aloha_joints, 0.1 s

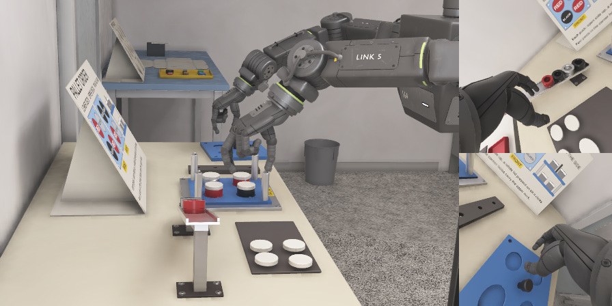R joints 100 76 -117 110 61 -42 43, 515 -354 73, 0 1 -100, 100 8 0, 17, tips 13 19 104, 13 60 105, 5 36 62, -8 34 55, -18 33 50. L joints 112 68 -115 111 69 -57 50, 542 306 166, 0 0 -100, -100 0 0, 49, tips 12 -8 105, 20 -70 105, 5 -70 105, -8 -34 55, -18 -33 50. Torso joints 723. Camera 706 1355 476, -12 -96 -26, -99 11 3
[1.962, 1.188, -2.007, 1.932, 1.196, -0.989, 0.880, 0.61, 0.012, -0.008, 0.105, 0.020, -0.070, 0.105, 0.005, -0.070, 0.105, -0.008, -0.034, 0.055, -0.018, -0.033, 0.050, 1.752, 1.334, -2.047, 1.912, 1.071, -0.737, 0.750, 0.21, 0.013, 0.019, 0.104, 0.013, 0.060, 0.105, 0.005, 0.036, 0.062, -0.008, 0.034, 0.055, -0.018, 0.033, 0.050, 0.723]

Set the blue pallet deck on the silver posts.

[1.962, 1.189, -2.007, 1.933, 1.195, -0.990, 0.881, 0.61, 0.012, -0.008, 0.105, 0.020, -0.070, 0.105, 0.005, -0.069, 0.105, -0.008, -0.034, 0.055, -0.017, -0.032, 0.049, 1.758, 1.443, -2.047, 1.964, 1.074, -0.736, 0.676, 0.21, 0.013, 0.019, 0.104, 0.013, 0.060, 0.105, 0.005, 0.036, 0.062, -0.008, 0.034, 0.055, -0.018, 0.033, 0.050, 0.723]
